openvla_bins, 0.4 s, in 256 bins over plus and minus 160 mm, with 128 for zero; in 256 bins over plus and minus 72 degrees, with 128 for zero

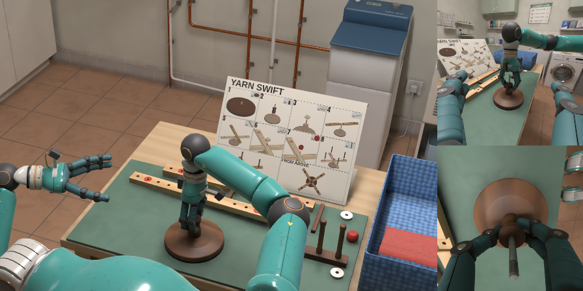R -62 200 1728, -3 83 56, -39 51 -77, 18, tips 0 -18 145, 12 18 146, -12 18 146. L -278 81 1621, 99 2 13, 10 57 -82, 126, tips 0 75 145, 12 -74 147, -12 -74 147. Base. Camera 1225, 2 -82 -57

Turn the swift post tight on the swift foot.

129 129 127 125 197 176 7 128 128 128 128 128 128 128 128 128 128 128 128 128 128 128 255 128 128 128 128 128 128 128 128 128 128 128 128
